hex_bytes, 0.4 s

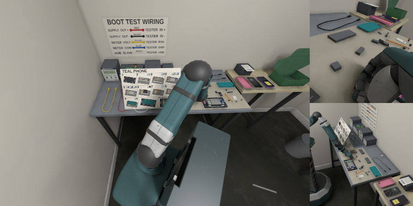R 365 685 628, -13 88 45, 95 -3 32, 0, tips 17 39 106, 20 51 108, 6 44 70. Base. Head -59 50. Camera 1540, 0 77 64, 100 0 0

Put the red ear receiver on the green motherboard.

82D80579E800800800FFF8008008008008008007FF8037ED800800800800800
